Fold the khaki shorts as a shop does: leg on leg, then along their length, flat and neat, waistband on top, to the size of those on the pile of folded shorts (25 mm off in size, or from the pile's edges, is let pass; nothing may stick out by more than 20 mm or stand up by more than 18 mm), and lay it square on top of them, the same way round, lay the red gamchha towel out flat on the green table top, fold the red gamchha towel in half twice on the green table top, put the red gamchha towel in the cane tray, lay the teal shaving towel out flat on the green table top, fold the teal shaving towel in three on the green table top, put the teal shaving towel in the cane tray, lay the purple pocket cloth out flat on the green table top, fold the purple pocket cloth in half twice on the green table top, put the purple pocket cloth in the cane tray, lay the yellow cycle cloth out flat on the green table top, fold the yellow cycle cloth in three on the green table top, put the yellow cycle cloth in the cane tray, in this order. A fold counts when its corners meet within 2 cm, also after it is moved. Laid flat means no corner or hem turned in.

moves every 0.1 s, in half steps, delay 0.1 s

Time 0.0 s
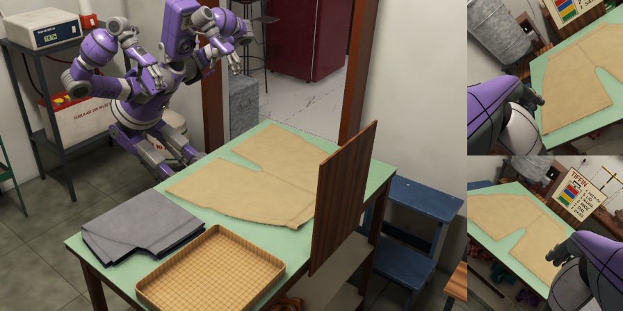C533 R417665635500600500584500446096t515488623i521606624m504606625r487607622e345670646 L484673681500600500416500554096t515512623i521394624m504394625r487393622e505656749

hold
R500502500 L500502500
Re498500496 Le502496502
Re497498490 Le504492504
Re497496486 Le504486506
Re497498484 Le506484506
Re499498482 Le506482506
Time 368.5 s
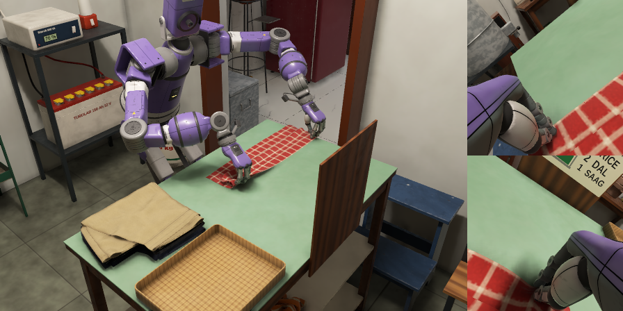C533 R501734575500600500563500422000t516539625i522551626m508550626r487547621e410692584 L576737656500600500432500573000t514455622i522452625m504454625r488453622e545665744

hold
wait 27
L500492502496504498500t505476487i497517491m501507495r500498500
L500480506492510492500t503494497i499502498m500492501r499489501
L500468508485514489500t501515501i501484501m499477503r499479501
L501464510483518485500t500526502i499477500m499477501r500477500
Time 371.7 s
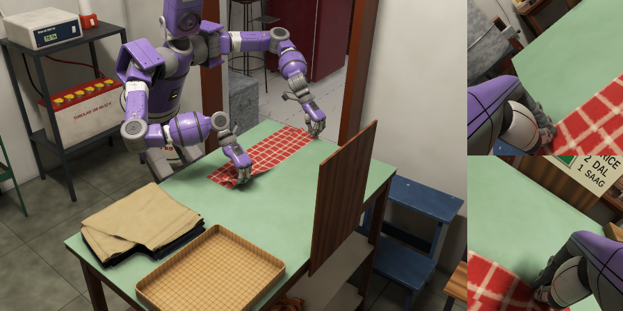C533 R501734575500600500563500422000t516539625i522551626m508550626r487547621e410692584 L576734657503600496435505576000t515455622i522449626m506450625r487447622e544665749

L503474516481520487500i500482501m499484500r501485500
L505488520479522489500i499486499m499490498r501491499
L507496524477522491500i499494499m499494499r500495500
L508498526477524491500
L510498529479524491500
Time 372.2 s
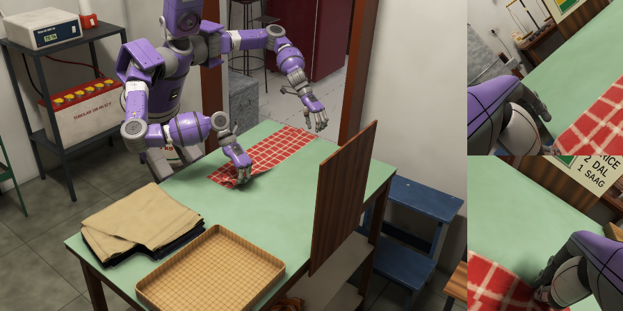C533 R501734575500600500563500422000t516539625i522551626m508550626r487547621e410692584 L577729660511597477451526584039t515481624i521426625m504427625r488426622e540666761

L510498527479522491500e491476521
L509500519481518491500e502454498
L509498517486512493500e507446490
L509498519488510495500e502466494
L505502524488514495500e500492504
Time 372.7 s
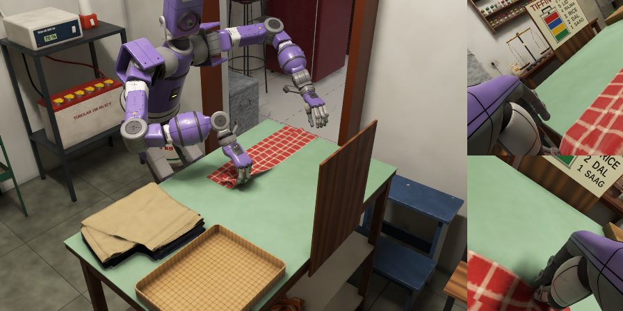C533 R501734575500600500563500422000t516539625i522551626m508550626r487547621e410692584 L580728665513591460468542585041t515481624i521426625m504426625r487425622e539657763

L503504524486518493500e496506506
Re500498500 L503504522482522493500e496516508
L501508520480522493500e498526504
L501514520478522495500e504532494
L499524516476522497500e505538488
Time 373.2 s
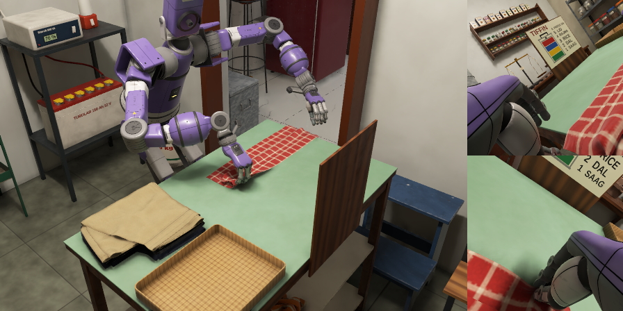C533 R501734575500600500563500422000t516539625i522551626m508550626r487547621e410692584 L580729671510582444485557581041t515481624i521426625m504426625r487425622e539662764

L499532514476522497500e511546475
L499540512476520497500e512554467
L498532502478518497500e510550463
L495526486484512499500e508542465
L494514466490506501500e504532474
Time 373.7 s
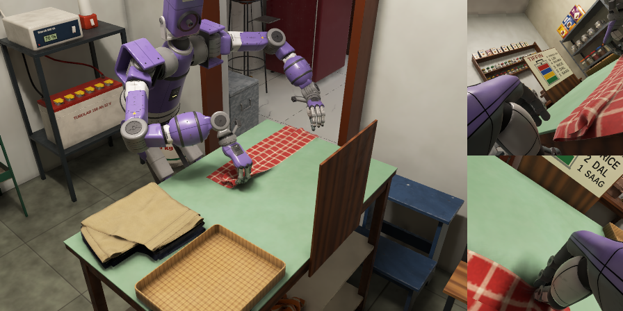C533 R501734575500600500563500422000t516539625i522551626m508550626r487547621e410692584 L580737672500569428500572569041t515481624i521426625m504425625r487425622e541674756

L495504454496502500500e505520478
L495500454
L498498462
L498500474
L501500488
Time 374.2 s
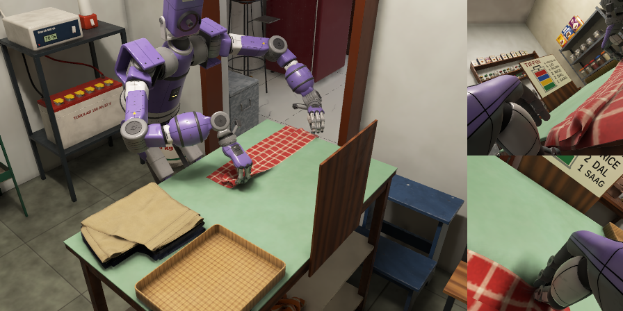C533 R501734575500600500563500422000t516539625i522551626m508550626r487547621e410692584 L578738662498567426501574567041t515481624i521426625m504425625r487425622e542677751

hold
hold
L500500500
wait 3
L500506504
L500510506
L500512504
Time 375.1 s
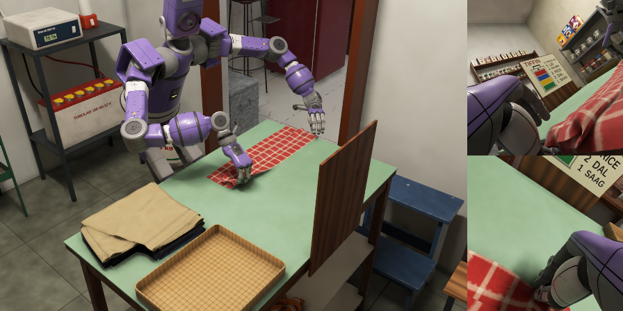C533 R501734575500600500563500422000t516539625i522551626m508550626r487547621e410692584 L579739662498567426501574567041t515481624i521426625m504425625r487425622e542678750

L500510498
L498506492
L497504488
L497502490
hold
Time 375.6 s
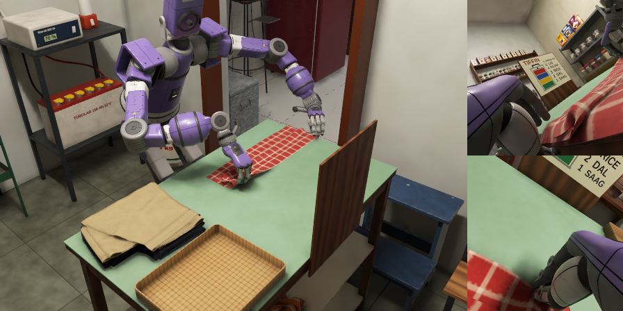C533 R501734575500600500563500422000t516539625i522551626m508550626r487547621e410692584 L578740660498567426501574567041t515481624i521426625m504425625r487425622e542679749

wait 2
L500498500t500495500i500503500m500505500r500506500
hold
L502496502t500495500i500503500m500505500r500506500
Lt500496500i500503501m500505500r500506500
L500496502t500496500i500503500m500505500r500506500
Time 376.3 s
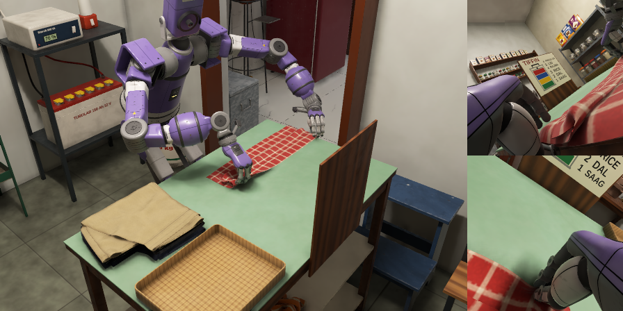C533 R501734575500600500563500422000t516539625i522551626m508550626r487547621e410692584 L578740660498567426501574567032t515476624i521429625m504431625r487431622e542678749

L500496500i500504500m500505500r500506500
Lt500496500i500505500m500505500r500506499
L502498500t500496500m500505500r500506500
L502496500t500496500i500504500m500505500r500506500
Lt500496500i500505500m500505500r500505500
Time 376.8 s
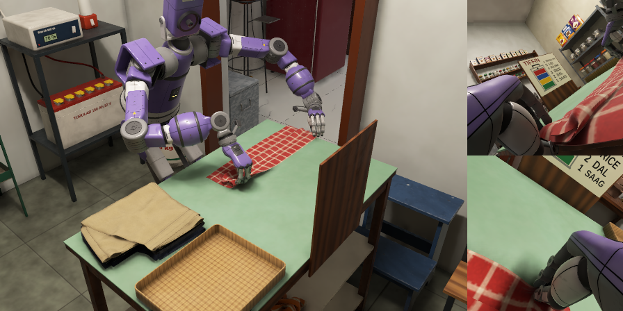C533 R501734575500600500563500422000t516539625i522551626m508550626r487547621e410692584 L579739660498567426501574567019t515471624i521435625m504438625r487440622e542678749

L500496502t500496500i500505500m500505500r500506500
Lt500496500i500505500m500505500r500506500
L500496502t500496500i500505500m500506500r500506500
L500496502t500495500i500505500m500506500r500506500
Lt499495500i500505500m500506499
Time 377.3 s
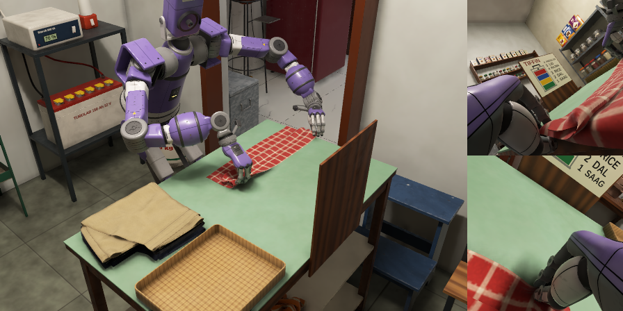C533 R501734575500600500563500422000t516539625i522551626m508550626r487547621e410692584 L579738661498567426501574567007t516466624i521442625m504445626r487449622e542677750

Lt499495500i500506500m500507499
L500500502t500494500i500506500r500502499
Lt500493499i500507499
Lt500496499i500509498m501503499
Lt501482494i499512496m501509496
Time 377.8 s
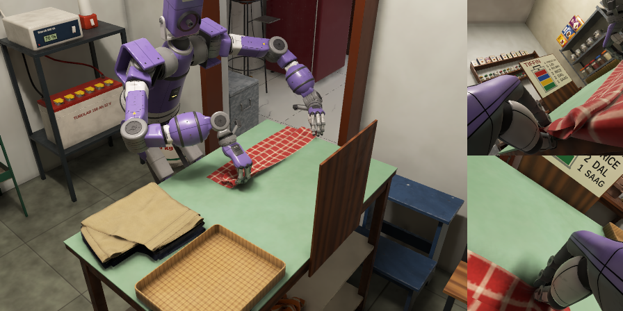C533 R501734575500600500563500422000t516539625i522551626m508550626r487547621e410692584 L579737661498567425501575567003t515464626i521446627m503448627r487453621e542677750

Lt503469487i498519492m502513494
Lt505458480i498523489m502516492
Li497522489
Lm500517491
Lt505460480i497523489
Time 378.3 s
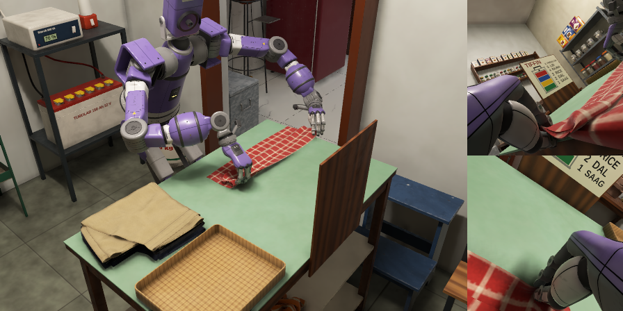C533 R501734575500600500563500422000t516539625i522551626m508550626r487547621e410692584 L579737661498566425501575566000t515462625i521447626m503448628r487453621e542677750

hold
hold
R500496500 L498500502
R498490502 L496490502
R496482504 L492478502502500500500
R494478504 L488468501502502500500
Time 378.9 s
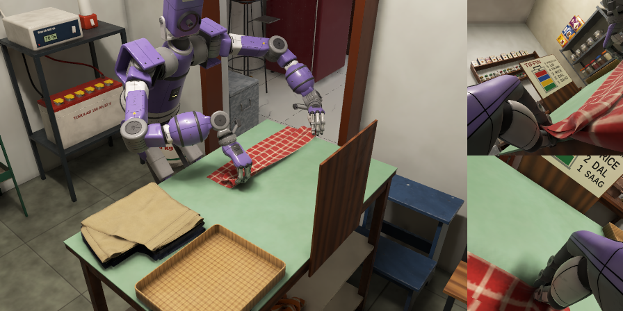C533 R501733576500600500563500422000t516539625i522551626m508550626r487547621e410691583 L578736661498567426501574567000t516462626i522447626m505448628r487453621e542675753

R492474504500498500500 L486464503502508500500
R490474505500494500500 L484464503502512500500
R486472503500492500500 L484466505504514500500
R482474503500492500500 L482468505504516500500
R484478503500494500500 L484476505504512500500
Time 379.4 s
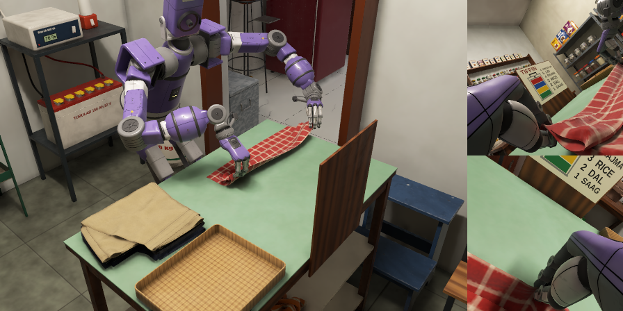C533 R498726577500600500566500425000t516539625i522551626m508550626r487547621e407689582 L574727662493569428507573568000t516462626i522447626m505448628r487453621e542670756

R488484503 L488482503502510500500
R494490500 L494490500
L498496500
hold
hold
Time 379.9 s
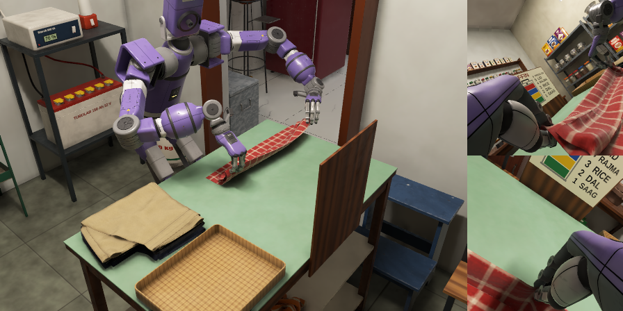C533 R496723577500600500568500426000t516539625i522551626m508550626r487547621e405687582 L572724663489570429511572569000t516462626i522447626m505448628r487453621e541668757

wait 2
R492490502500498500500 L492490502500502500500
R484480503498496500500 L484480505502504500500
R474466504498496498500e474476494 L476464507502506500500
R470456504498496498500 L471456510502508500500
R468448504498494498500 L468450508502512500500
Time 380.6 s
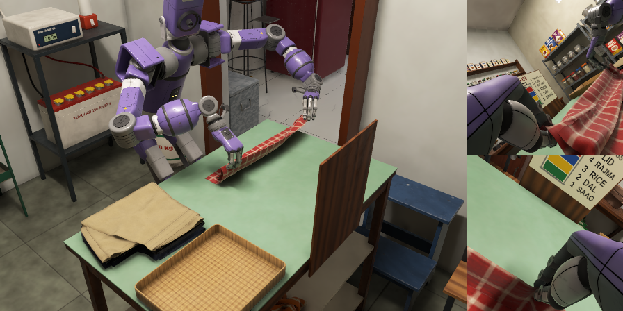C533 R491717578501600499570498428000t516539625i522551626m508550626r487547621e401683581 L567717664486570430514571569000t516462626i522447626m505448628r487453621e540665761

R468450504498494498500 L470450508504512500500
R470448500498494498500 L472448504504510500500
R472450500500494498500 L474448502504510500500
R474448498500494498500 L476446499502508500500
R476444495498496498500 L476444497502508498500e485494521
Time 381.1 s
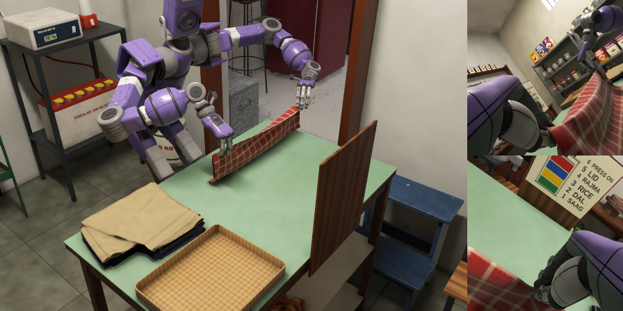C533 R484703578503600498573496432000t516539625i522551625m508550626r487547621e393677580 L560704665480573434520569570000t516462626i522447626m505448628r487453621e537660767

R478446495498496498500 L478446495504506498500
R478448495498496498500 L480446495504506500500
R482456493498498498500 L484454495
R488466495 L488468495502504500500
R494482496 L496484496
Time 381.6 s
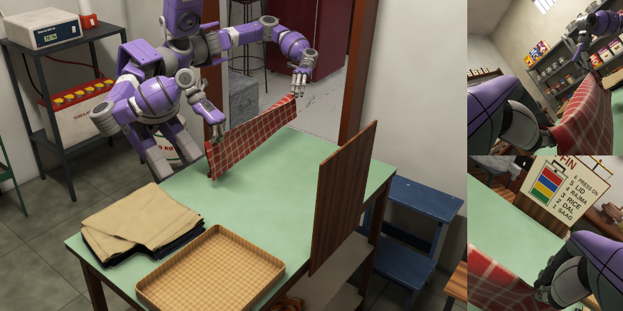C533 R479691577505600496575493434000t516539625i522551625m508550626r487547621e389672580 L555692664478574437524567570000t516462626i522447626m505448628r487453621e535658770

hold
L500500500
hold
hold
hold
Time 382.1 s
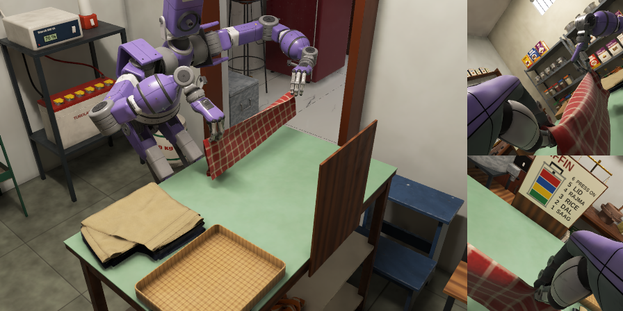C533 R479690577505600496575493434000t516539625i522551625m508550626r487547621e389672580 L555691664478575437525567570000t516462626i522447626m505448628r487453621e535658770

hold
hold
hold
hold
R496500502 L496500502
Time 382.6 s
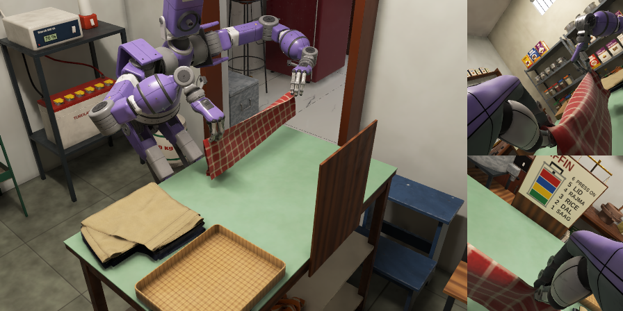C533 R479690577505600496575493434000t516539625i522551625m508550626r487547621e389672580 L555691664478575437525567570000t516462626i522447626m505448628r487453621e535658770

R490502503500498502500 L490500503
R482504505502500504500 L482502505
R476504505504500504500 L476504507
R474504508504500504500 L476504507
R474504508504500504500 L476504507
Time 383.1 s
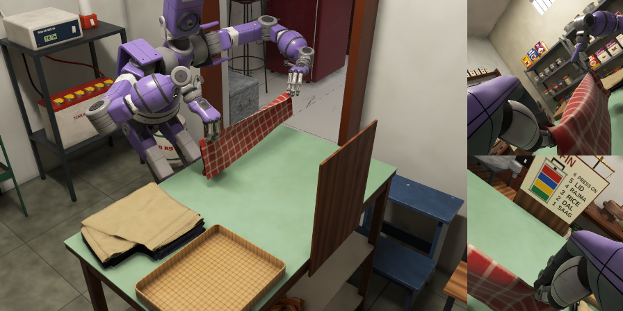C533 R474691578503600498575496434000t516539625i522551625m508550626r487547621e385671581 L550692665478575437524567570000t516462626i522447626m505448628r487453621e533659773

R476506505504500506500 L476504507
R476504505504500506500 L476506507
R476504505504500504500 L476504507
R476504505504500504500 L476504507
R480504505502500504500 L480504505
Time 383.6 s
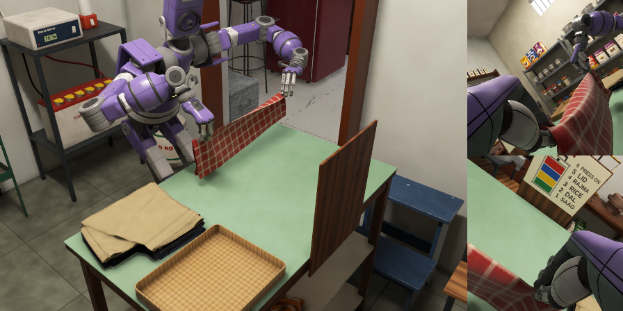C533 R468692580499600502575502434000t516539625i522551626m508550626r487547621e380670582 L544693667478575437525567570000t516462626i522447626m505448628r487453621e530661777

R484504505 L486504503
R492502502 L492502502
hold
hold
hold
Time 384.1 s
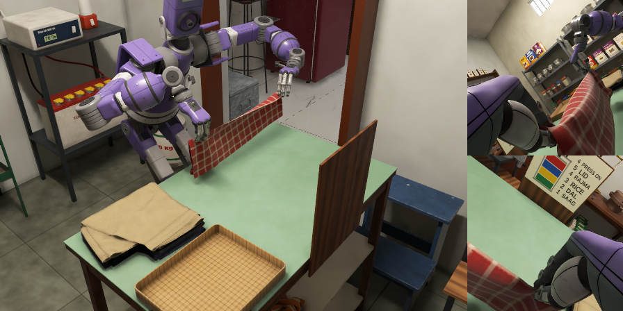C533 R466693581498600502575503434000t516539625i522551626m508550626r487547621e378669583 L542694668478575437524567570000t516462626i522447626m505448628r487453621e529661778

R500508498 L502508498
R500518496 L502518498
R502528494 L502530496
R504534494e494502504 L504534494
R508538492e496502502 L508538492
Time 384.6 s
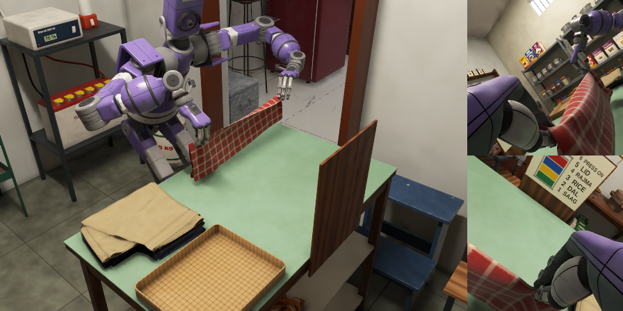C533 R466698580498600502575503434000t516539625i522551626m508550626r487547621e377670583 L542699667478574437525567570000t516462626i522447626m505448628r487453621e531661776

R510536491 L512536491500498500500
R511534489 L513534489
R515530487 L515528487
R519532483 L517528483
R523530481 L521528483500498500500
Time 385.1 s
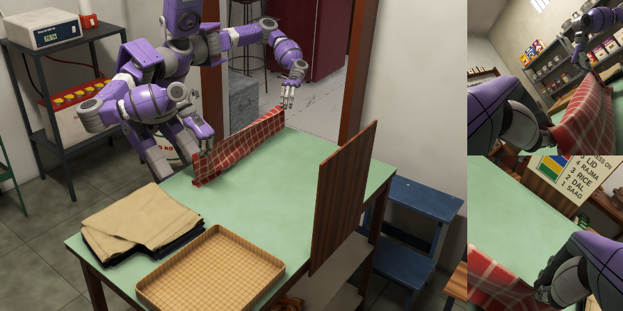C533 R470707576498600502575503434000t516539625i522551626m508550626r487547621e379673583 L546707664478574437524567570000t516462626i522447626m505448628r487453621e534662771

R523528481 L523528481
R523528479500500500500 L523526481e518502469
R525526478 L525526478500498498500e518500467
R527526478 L525526478e518502465
R527526478 L525526478500498500500
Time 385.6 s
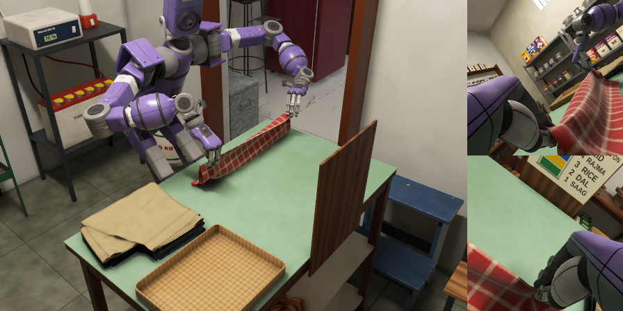C533 R476714571498600502575503434000t516539625i522551626m508550626r487547621e384677582 L552714658479574436523567571000t516462626i522447626m505448628r487453621e539663762

R525526478 L525524480
R523526479 L525524480500496500500
R523526479500500500500 L523524481
R523526481 L521526481500496500500
R523526481 L521524483500496500500
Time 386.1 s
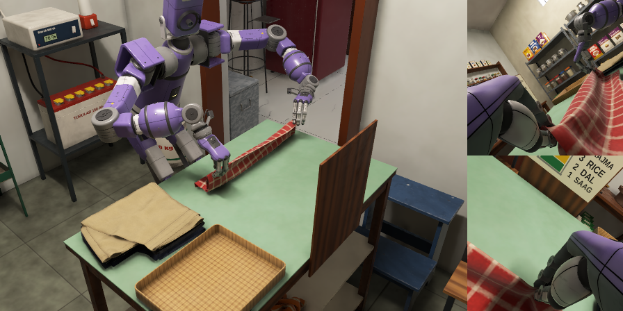C533 R482721565497600503575504434000t516539625i522551626m508550626r487547621e390681582 L558721653480574436521567571000t516462626i522447626m505448628r487453621e542666754

R523526481500500500500 L521524483
R523526479 L521524483502496500500
R523526479 L521524481
R525526480500500500500 L523524481500496498500
R525524478 L523524481500496498500
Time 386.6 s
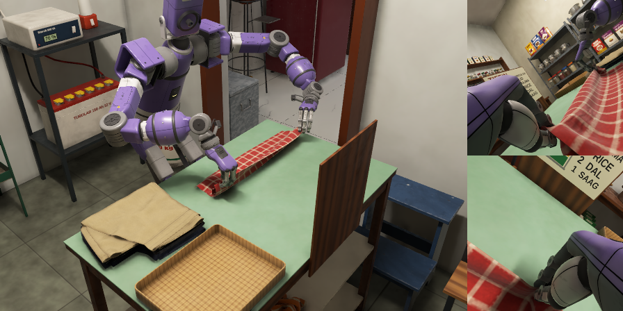C533 R488727560497600503575504434000t516539625i522551626m508550626r487547621e396685582 L564727648482575436519567572000t516462626i522447626m505448628r487453621e544670747

R525524478500500502500 L521524481500496500500
R525524478 L521522483500496500500
R523524481 L521522483500496500500
R519520483 L519518485
R513514487 L513512489500498500500
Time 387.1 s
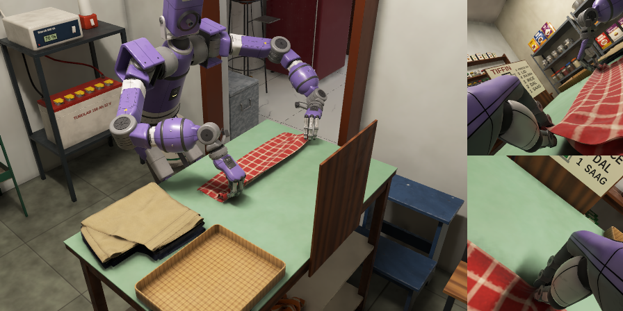C533 R494734555496600504575505434000t516539625i522551626m508550626r487547621e404688582 L569733643484575435517567573000t516462626i522447626m505448628r487453621e545675739

L506506496
L502502498
R500500500
L500500500
hold
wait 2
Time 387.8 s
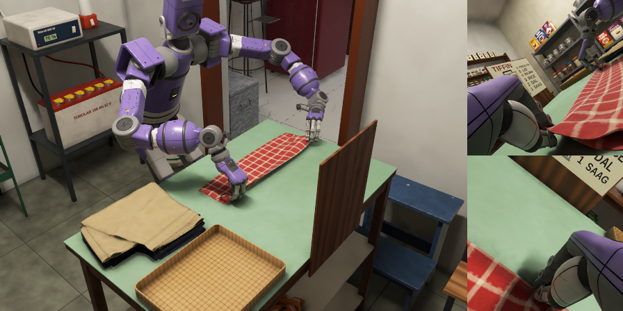C533 R495734554496600503575505434000t516539625i522551626m508550626r487547621e404688582 L570734643485574435517567573000t516462626i522447626m505448628r487453621e545676738

R504498498t504533483i497481491m497489494r500501500 L502498504t504463481i497523489m500515491r500499500
R506496494t502517492i498494497m497498497r499509501 L502498508t502477490i498510496m500506495r500493501
R508494494t500494499i499512500m496514499r499518501 L505498516t500498497i499496498m498491499r499486501
R508494492500500498500t500482500i499520500m497520499r500520500 L507500520t499508499i500490499m498490498r500486500
R508492494t500479501i500519500 L509500523t499511499i500489498m499488498
R506492496498500498500t499484501i500514500m499512501r501509499 L507498524t499512500i500489499r501493500
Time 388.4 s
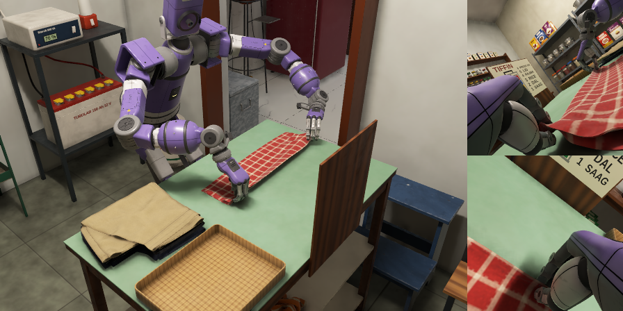C533 R497733553497600503575505434019t516531624i521564626m504565625r487565622e406688582 L571733646485575435517567573009t515464624i521441625m504440626r487440622e545675740

R504492498t500494500i500505499m500505500r501506500 L507498524502500500500t500505500i500496500m500497499
R504490498498500498500i500501500 L507496522504498500500t500500501i500500501
R504486500498500498500t500501500 L505492522504498500500
R504484502498500498500r500501500 L505488520504498498500t500499500
R504482502498500498500 L505486518506498498500i500501500m500501501e499476518
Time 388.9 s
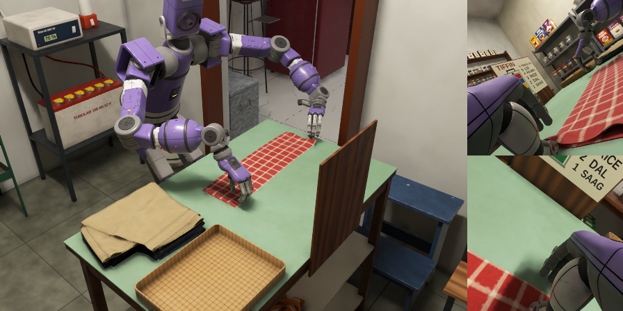C533 R498730552498600501575502434037t515521624i521573626m504572625r488572622e407687582 L573732652486576437516565574021t515471625i521435626m504435625r488435622e544673745

R504480504498500496500e498488496 L505484518506496500500e501474520
R504482504 L503486514506498500500
R502484502 L503488512504498500500
R502494502
L500498502
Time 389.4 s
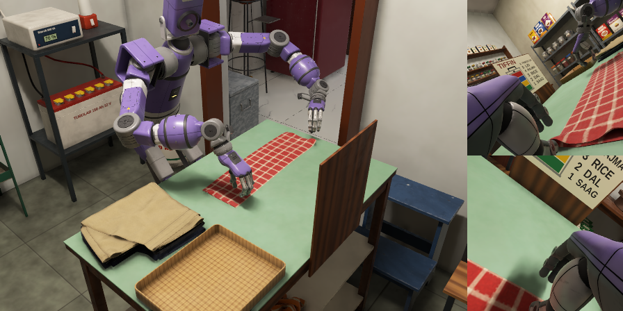C533 R499726553500600500575500434036t515521624i521573626m504572625r488573622e406685581 L574729656488579440515561577021t515471624i521436626m504436626r488435622e544669748

hold
hold
hold
Le496514508
Le493526514
Le491534517
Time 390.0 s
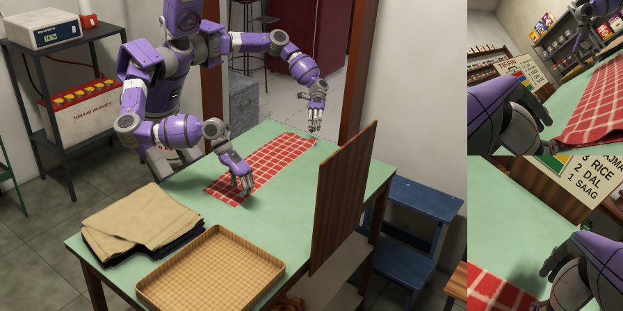C533 R499726553500600500575500434036t515521624i521573626m504572625r488573622e407686581 L574729656488579440515561577021t515471624i521436626m504436626r488435622e543671750

Le491530513
Le491530513
Le491530511
Le490534509
Le490532507
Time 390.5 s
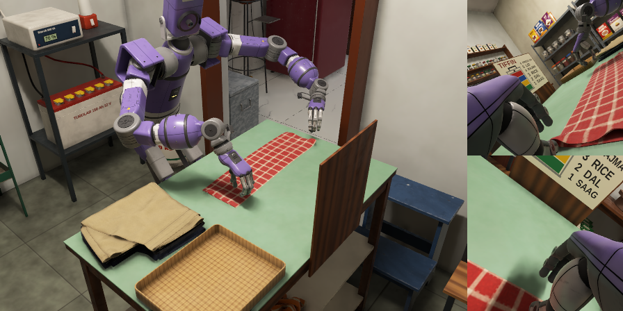C533 R499726553500600500575500434036t515521624i521573626m504572625r488573622e407685581 L574729656488579440515561578021t515471624i521436626m504436626r488435622e541679753

Le488534507
L500500500e488534505
Le488534503
Le488536501
Le488536499
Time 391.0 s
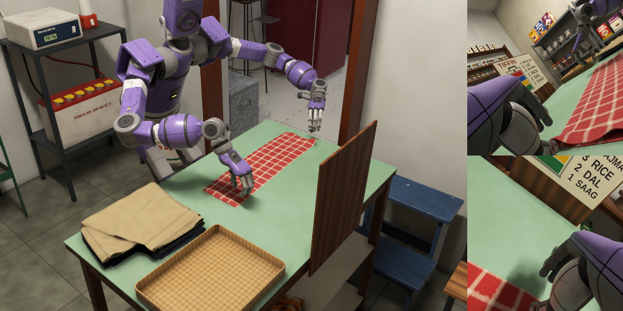C533 R499726553500600500575500434036t515521624i521573626m504572625r488573622e407685581 L574729656488579440515561578021t515471624i521436626m504436626r488435622e538688754

Le486536497
Le484540495
Le485540491
Le483542489
Le481542485
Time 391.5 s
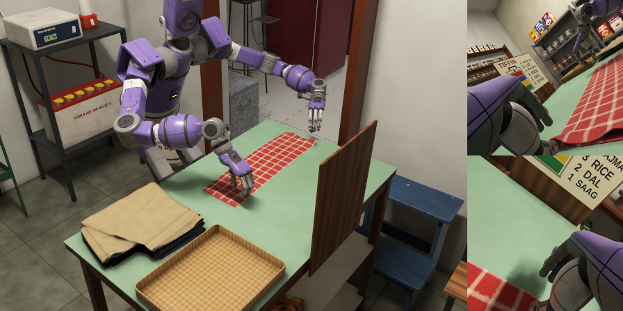C533 R499726553500600500575500434036t515521624i521573626m504572625r488573622e407685581 L574729656488579440515561577021t515471624i521436626m504436626r488435622e534698753

Le481544481
Le479544477
Le478546473
Le478544467
R500496504500496500500t500494500i500506500m500506500r500506500 L498498504502498500500e481532481
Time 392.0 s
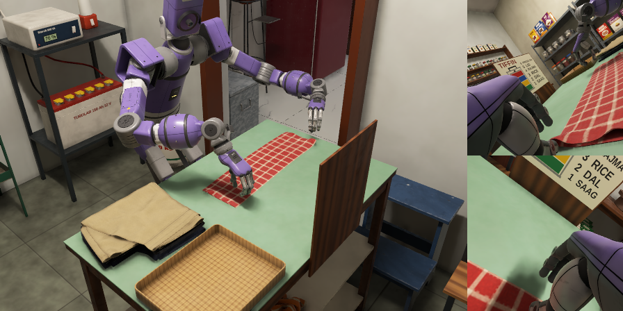C533 R499726553500600500575500434036t515521624i521573626m504572625r488573622e407686581 L574729656488579440515562577021t515471624i521436626m504436626r488435622e528709746

R503486510500488500500t500488500i500511500m500512500r500512500 L497488512506494500500e488510509
R505478520500478500500t500486500i500514500m500514500r500514500 L493478520510490499500
R510470529500470500500 L492468527514484499500
R510470533500464500500 L488464529514482499500
R510472533500464500500t500498500 L484464529514482499500
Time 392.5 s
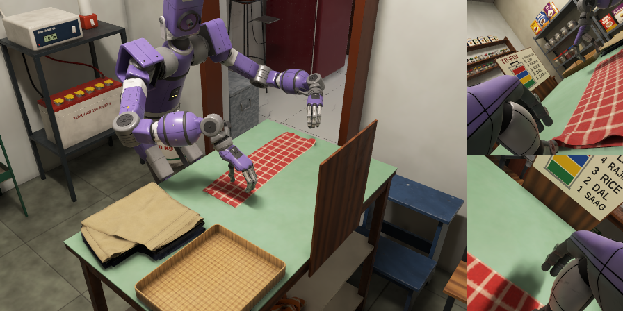C533 R501721557500600500585500448064t515508624i521587626m504587625r488587622e406683581 L573724660494584445508555583021t515471624i521436626m504436626r488435622e526708755

R510474533500464500500 L481466525516484499500
R510474537500464500500 L481466523516484499500
R510478537500464500500 L479466521516482499500
R510484537500464500500 L477466519516482501500
R508486538502464500500 L475468518516482503500
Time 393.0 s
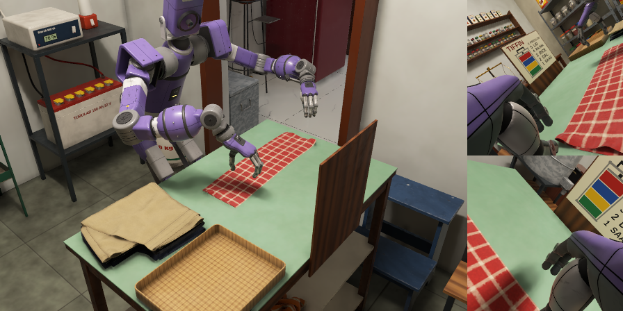C533 R503715567500600499598500478066t515506624i521587626m504587625r488588622e407682580 L568715667502590457495543590021t515471624i521436626m504436626r488435622e526696769

R508488540502464500500 L475470516516482503500e504460526
R508488538500466500500 L477470513516484503500e503470516
R508490536500468500500 L476470507516486503500e501514490
R506492536500468500500 L476470507514486503500e488594437
R506496536502468500500 L477476509514484505500e476652375
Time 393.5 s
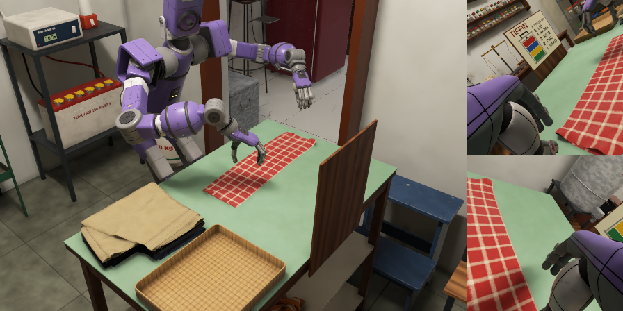C533 R505712576500600500600500509066t515506624i521587626m504587625r488588622e411682580 L562708671506596472481529594021t515471624i521436626m504436626r488435622e526698768

R506494534502470500500 L479478511514484505500e475634347
R506496530500474500500 L478482507514486505500e486584361
R503498524500480500500 L480484505512490503500e491544390
R501500516500488500500 L488490503508494502500e498518436
Le500504470
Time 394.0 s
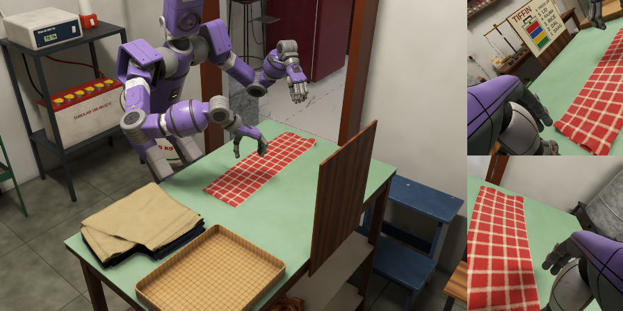C533 R507711584500600500595500531066t515506624i521587626m504587625r488588622e414682581 L557703674506598482468519593021t515471624i521436626m504436626r488435622e522719739

hold
hold
R507506510500494500500t500502500m500498501r500499500
R513512523500486500500t500504500i500497500m500496501r500496500
R522524539500478502500m500496500
